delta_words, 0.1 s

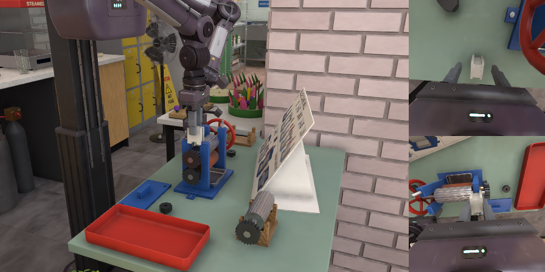R -26 346 997, 0 100 0, -39 0 -92, 25. L -33 512 1262, 0 100 0, -39 0 -92, 70. Base. Camera 552, 0 35 94, 100 0 0

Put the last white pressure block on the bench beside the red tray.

R up 39 near 1 tipaway 0 close 25 L up 1 tipaway 0 B500500500
